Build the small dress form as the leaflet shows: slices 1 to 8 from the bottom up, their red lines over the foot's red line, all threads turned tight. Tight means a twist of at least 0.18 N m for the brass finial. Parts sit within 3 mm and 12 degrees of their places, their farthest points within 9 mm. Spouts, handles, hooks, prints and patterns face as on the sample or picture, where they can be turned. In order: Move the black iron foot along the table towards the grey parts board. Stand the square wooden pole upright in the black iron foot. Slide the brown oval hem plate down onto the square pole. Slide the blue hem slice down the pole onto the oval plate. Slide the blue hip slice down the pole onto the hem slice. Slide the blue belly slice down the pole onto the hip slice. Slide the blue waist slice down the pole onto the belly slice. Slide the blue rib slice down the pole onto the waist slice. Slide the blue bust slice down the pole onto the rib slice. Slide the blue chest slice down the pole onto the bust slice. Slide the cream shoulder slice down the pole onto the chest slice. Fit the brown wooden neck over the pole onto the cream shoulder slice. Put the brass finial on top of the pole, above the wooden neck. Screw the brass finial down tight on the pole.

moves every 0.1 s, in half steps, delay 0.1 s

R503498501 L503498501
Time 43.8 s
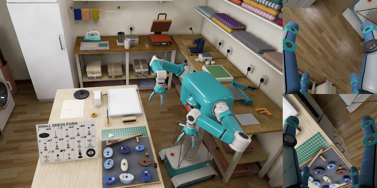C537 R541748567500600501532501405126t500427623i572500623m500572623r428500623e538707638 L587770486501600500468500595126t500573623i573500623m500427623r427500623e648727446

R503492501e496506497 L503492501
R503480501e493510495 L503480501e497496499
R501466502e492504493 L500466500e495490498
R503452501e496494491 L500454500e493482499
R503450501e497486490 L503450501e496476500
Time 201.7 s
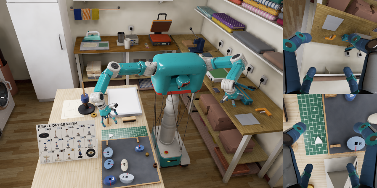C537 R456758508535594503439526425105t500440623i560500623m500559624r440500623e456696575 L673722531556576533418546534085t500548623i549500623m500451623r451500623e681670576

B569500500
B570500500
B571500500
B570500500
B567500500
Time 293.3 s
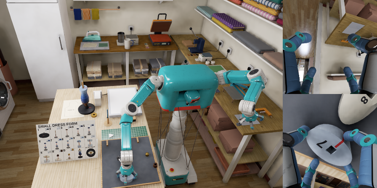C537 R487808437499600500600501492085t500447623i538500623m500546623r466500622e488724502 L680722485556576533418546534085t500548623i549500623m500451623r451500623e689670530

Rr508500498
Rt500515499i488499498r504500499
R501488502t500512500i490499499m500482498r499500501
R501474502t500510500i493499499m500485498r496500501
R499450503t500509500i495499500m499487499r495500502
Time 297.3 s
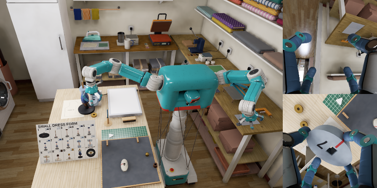C537 R427720522500600501511501401085t500449623i539500622m500547623r466500622e457689584 L680722485556576533418546534085t500548623i549500623m500451623r451500623e689670530

Rt500511500i492497499m497484498r505500499 B497500500
Rt500510500i493497499m497484498r503500499 B490500500
Rt500509500i495498499m497486499r500500501 B480500500
Rt500508500i497498500m497487499r498500501 B468500499
Rt500507500i498498500m498488499r497500501 B458500499
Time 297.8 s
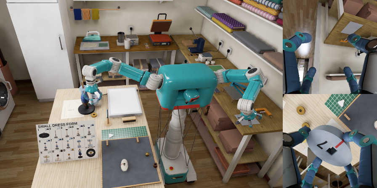C537 R425721529500600501511501401085t500449623i538500623m500547623r469500622e455689592 L679723493556576533418546534085t500548623i549500623m500451623r451500623e687670538

Ri498498500m498489499r497500500 B450500498
Ri498498499m498489499 B443500498
Ri498498499m498489499 B438500498
Rt500508500i496498499m498487499r501500500 B434501497
Rt500510500i494498499m498485499r503500500 B431501497
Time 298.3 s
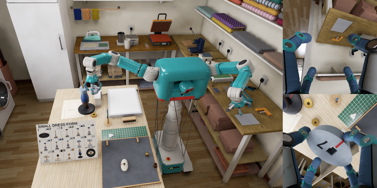C537 R420720560500600501511501401085t500449623i539500622m500547623r466500622e450689622 L673722524556576533418546534085t500548623i549500623m500451623r451500623e682670568

R498498505t500511500i493498499m497484498r504500499 B432500498
Rt500510500i493498499m497484498 B436500499
Rt500509500i495498500m497485499r501500500 B440500499
Rt500508500i497498500m497486499r498500501 B447500499
Ri498498500m497487499 B455500499
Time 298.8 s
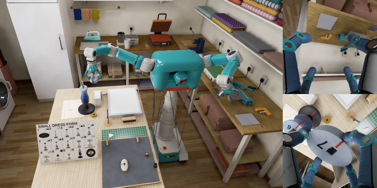C537 R414721594500600501510501401085t500449623i538500623m500547623r469500622e444689655 L668722557556576532418546534085t500548623i549500623m500451623r451500623e676670601

Rt500507500i498498499m498488499r497500500 B464500498
Ri498498499m498488499r498500500 B474500498
Ri498498499m498488499 B486500498
Rt500509500i495498500m497486499r501500500
Rt500510499i493498499m497484498r503500499
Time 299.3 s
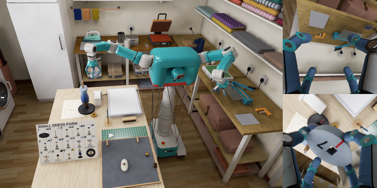C537 R412720606500600501510501401085t500449623i539500622m500547623r467500622e442689667 L665722568556576532418546534085t500548623i549500623m500451623r451500623e674670612

Rt500510500i493498499m497484498r504500499
Ri494498499m497484498r502500500
Rt500509500i496498499m497486498r500500501
Rt500508500i497498500m497487499r498500501
Ri498498500m498488499r497500500
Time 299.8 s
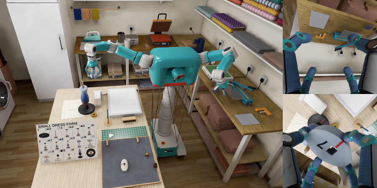C537 R412721606500600501510501401085t500449623i538500623m500547623r469500622e442689667 L665722567556576532418546535085t500548623i549500623m500451623r451500623e674670612

Rt500507500i498498500m498489499r497500500
Ri498498499m498489499
Rt500508500i497498499m498487499r501500500
R494500501t500509500i495498499m498486499r502500500
R485502501t500511500i493498499m497484498r503500499
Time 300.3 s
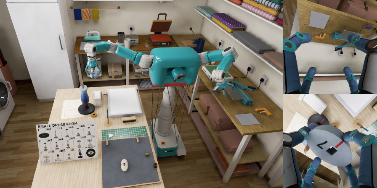C537 R411721606500600501510501401085t500449623i538500622m500547623r467500622e442689667 L665722567556576532418546535085t500548623i549500623m500451623r451500623e674670612

R468508503499500498500t500510500i494498499m497485498
R448514503500500496500t500509500i495498500m497485499r501500500
R434520502499500494500i496498500m497486499
R427522501499500494500i496498500m497486499r499500501
R428520503498500496500t500508500i497498499m497486499
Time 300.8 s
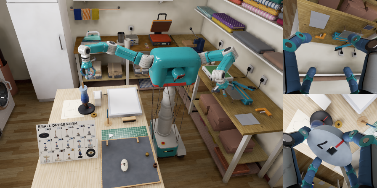C537 R397725606504600500510500400085t500449623i538500623m500547623r469500622e441689659 L665722567556576532418546535085t500548623i549500623m500451623r451500623e674670612

R436518503498500496500i497498499m497487499r499500500
R450518503i498498499m497487499r499500500
R465520502499500498500i497498500m497487499
R480522501i497498500m497487499
R492526502t500509500i496498500m497486499r501500500
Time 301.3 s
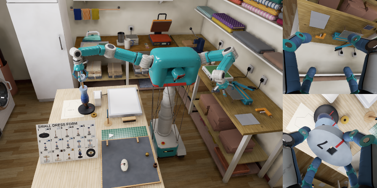C537 R386731606507600500510499401085t500449623i538500623m500547623r468500622e440690647 L665722567556576532418546535085t500548623i549500623m500451623r451500623e674670612

R498530501i495498499m497485499
R501532502i495498499m497485499
R501532502i496498499m497485499
R499534503i497498500m497486499
R499538503i497498500m497486499
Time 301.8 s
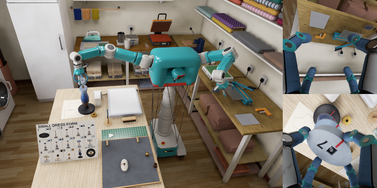C537 R385741606507600500510499401085t500449623i538500623m500547623r468500622e440691649 L665722567556576532418546535085t500548623i549500623m500451623r451500623e674670612

R499542503t500508500i497498500m497487499r499500500
R499540503i497498499m497487499
R499534503i497498499m497487499
R501526502i496498499m497486498
R501516502t500509499i495498499m497485498r501500499
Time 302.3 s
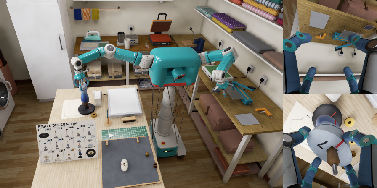C537 R385751607507600500510499401085t500449623i538500623m500547623r468500622e440692650 L665722567556576532418546535085t500548623i549500623m500451623r451500623e674670612

R499506503t500505500i498499500m499493500r501500500
Rt500499500i501500500m500500501r500500501
Rt500498500i502500500m500502500r498500500
Rt500497500i503500500m500502500r496500500
Rt500496500i504500500m500503500r495500500
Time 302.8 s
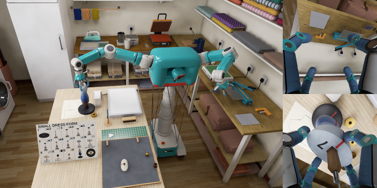C537 R385752607507600499510499401089t500447623i540500622m500550623r467500622e440692650 L665722567556576532418546535085t500548623i549500623m500451623r451500623e674670612

R500498500t500493500i512500501m500507500r487500501
Rt500490500i518500501m500511500r476500501
Rt500494500m500508500
Rt500499500r485500500
Rt500502500i504500499
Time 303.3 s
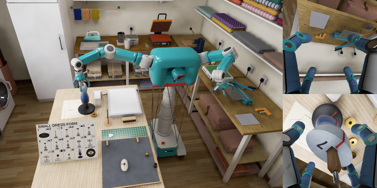C537 R385752607507600500510499401108t500438623i558500624m500559624r443500623e440692649 L665722567556576532418546535085t500548623i549500623m500451623r451500623e674670612

Rt500502500
hold
hold
hold
hold
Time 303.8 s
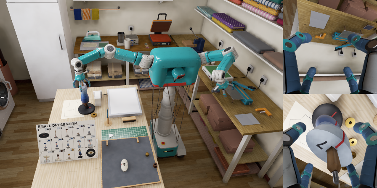C537 R385752606507600500510499401106t500440623i560500623m500560624r441500623e440692649 L665722567556576532418546535085t500548623i549500623m500451623r451500623e674670612

hold
hold
R500498504
hold
hold
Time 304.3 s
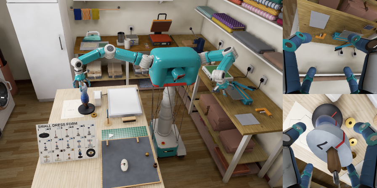C537 R385752607507600500510499401106t500440623i560500623m500560624r441500623e440692650 L665722567556576532418546535085t500548623i549500623m500451623r451500623e674670612

hold
R500478500
R506460495502504499500
R536460469502522499500
R568474439504542498500t500505500i495500500m500497500r503500500
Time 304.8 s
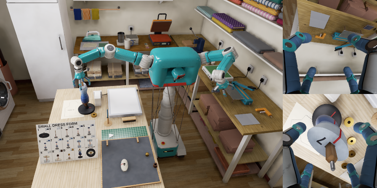C537 R388747604507600500504500400106t500440623i560500623m500560624r440500623e440691650 L665722567556576532418546535085t500548623i549500623m500451623r451500623e674670612

R590488415505560497500t500506500i494500500r504500500
R601498403505570497500i494500500m500496500r504500500
R607504396505572497500i495500500m500496500r504500500
R604504395504572498500m500496500r504500500
R599506397504574498500t500501500m500496500r504500500
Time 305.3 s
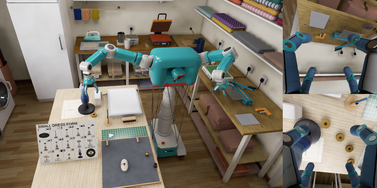C537 R415746578507600500446504416095t500446623i552500623m500555624r446500623e441690644 L665722567556576532418546535085t500548623i549500623m500451623r451500623e674670612

R595512399503572496500t500502500m500497500
R590524402503570496500t500501500i495500500m500497500r504500500
R584534404501568497500t500506500i489500500m500491500r510500500
R578546410502564499500t500501500i498500500m500498500r502500500e522508424
R573558414502562499500i504500500m500501500r498500500
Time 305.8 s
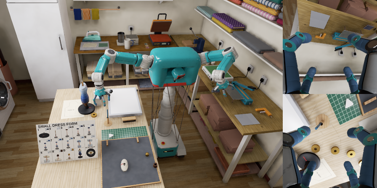C537 R438755552508600498407506464084t500450623i545500623m500548624r453500623e444693625 L665722567556576532418546535085t500548623i549500623m500451623r451500623e674670612

R571566418500560500500
R568576421500560500500
R565576423500558500500
R564578426500556500500
R564578426500558500500
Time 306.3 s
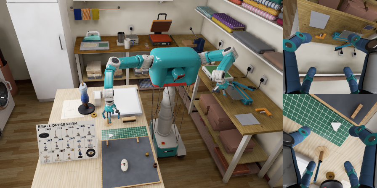C537 R457775530505600495402505516089t500448623i551500623m500551624r449500623e455701603 L665722567556576532418546535085t500548623i549500623m500451623r451500623e674670612

R562576427498558501500
R559572430498554501500
R555568439498550501500
R539548456498538501500
R525528474498524501500
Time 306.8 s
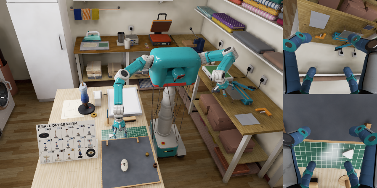C537 R471794513501600493419505559089t500448623i551500623m500551624r449500623e473716585 L665722567556576532418546535085t500548623i549500623m500451623r451500623e674670612

R510510488498512501500
hold
hold
hold
hold
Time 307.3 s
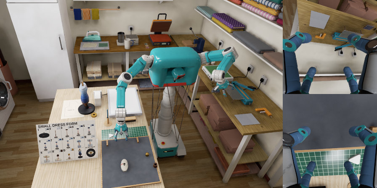C537 R473796511500600492423505563089t500448623i551500623m500551624r449500623e476718584 L665722567556576532418546535085t500548623i549500623m500451623r451500623e674670612

hold
hold
R500496500
hold
hold
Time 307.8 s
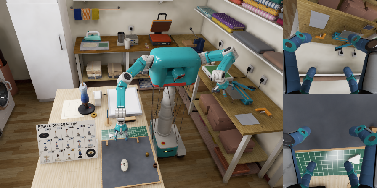C537 R473795511500600492422505563089t500448623i551500623m500551624r449500623e476718584 L665722567556576532418546535085t500548623i549500623m500451623r451500623e674670612

R499496503
R501496502
B507500499
B519500500
B532500500
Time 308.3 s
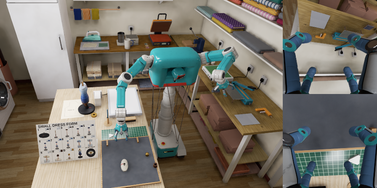C537 R473794508500600492422505563089t500448623i551500623m500551624r449500623e476718580 L666722565557576532418546534085t500548623i549500623m500451623r451500623e675670608

B543500500
B552500500
B559500500
B562500501
B563500501
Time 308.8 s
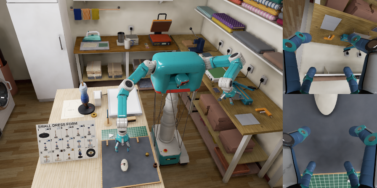C537 R478795480500600492422505563089t500448623i551500623m500551624r449500623e481718552 L671722536556576532418546535085t500548623i549500623m500451623r451500623e679670580

B560500501
B554500501
B545500502
B534500502
B520500501
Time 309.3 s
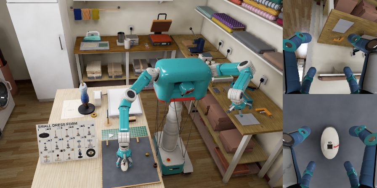C537 R483796453500600493422505563089t500448623i551500623m500551624r449500623e485717527 L675723510556576533418546535085t500548623i549500623m500451623r451500623e684670555

hold
hold
hold
hold
hold
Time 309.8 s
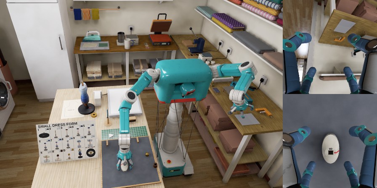C537 R483795452500600492422505563089t500448623i551500623m500551624r449500623e486718524 L676722508556576532418546534085t500548623i549500623m500451623r451500623e684670553

hold
hold
hold
hold
hold
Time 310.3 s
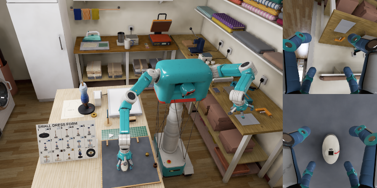C537 R483795452500600492422505563089t500448623i551500623m500551624r449500623e486718524 L676722509556576532418546534085t500548623i549500623m500451623r451500623e684670553

R498508505
R497520508
R496538509
R496546509
R497546508
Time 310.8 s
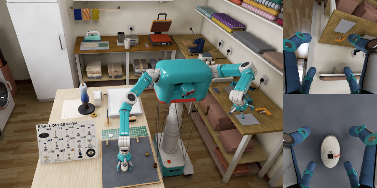C537 R482803453500600492422505563089t500448623i551500623m500551624r449500623e486722525 L675722509556576532418546534085t500548623i549500623m500451623r451500623e684670553

R499534503t500505500i495500500m500497500r504500500
R499522503t500513500i488500500m500489500r511500500
R499512503i487500500r512500500
Rt500509500i494500501m500489500r510500500
Ri495500500m500495500r505500500
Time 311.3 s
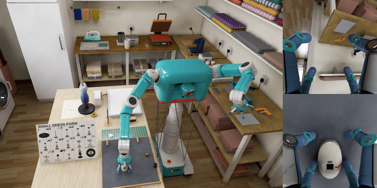C537 R482809454500600492422505563068t500461623i540500623m500542624r459500623e488727524 L675722509556576532418546534085t500548623i549500623m500451623r451500623e684670553

Rm500496499r504500499
Rt500504499i491500498m500491498r509500498
Rt500508498i486500497m500484497r516500497
Rt500509497i486500496m500482496r518500496
Rt500498501i504500501m500496500r503500500
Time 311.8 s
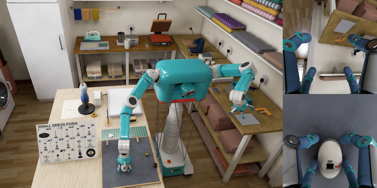C537 R482809454500600492422505563058t500469621i527500621m500540623r461500623e488727524 L675722509556576532418546534085t500548623i549500623m500451623r451500623e684670553

Rt500494502m500496500r504500500
R501494502i510500503m500495500
R501486502m500493499r506500499
R499474503r507500499
R499454503m500492499r508500499
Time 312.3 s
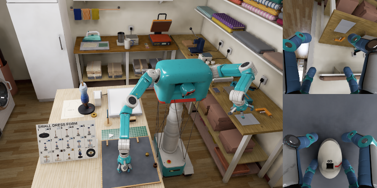C537 R482807454500600492422505563064t500463623i536500623m500541624r459500623e487725525 L675722509556576532418546534085t500548623i549500623m500451623r451500623e684670553

R501436506500496500500m500491499
R495426522500484500500r509500499
R492424542500470500500m500490499r510500499e441426538
R488426566500452500500m500489498
R486428585500436500500r511500499
